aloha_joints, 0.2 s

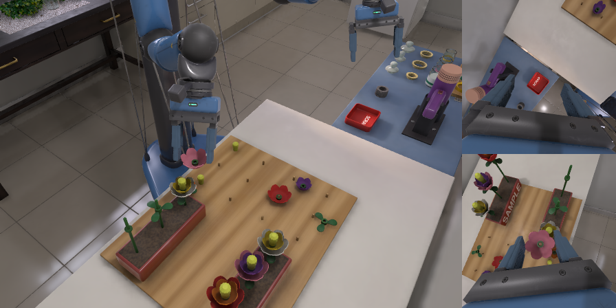R joints 27 3 119 -17 -95 -151, 447 -475 194, 26 -46 -85, -88 -47 -1, 58. L joints -17 33 91 1 -106 131, 632 43 253, 29 -10 -95, -89 -40 -23, 94. Torso joints 742. Base. Camera 806 -846 711, -41 58 -71, 81 58 0
[-0.301, 0.568, 1.595, 0.009, -1.856, 2.278, 1.00, 0.466, 0.060, 2.074, -0.305, -1.655, -2.627, 0.62, 0.742, 0.000, 0.000, 0.000]

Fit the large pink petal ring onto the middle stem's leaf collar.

[-0.301, 0.568, 1.596, 0.009, -1.856, 2.278, 1.00, 0.588, 0.123, 2.032, -0.249, -1.638, -2.742, 0.59, 0.742, 0.000, 0.000, 0.000]
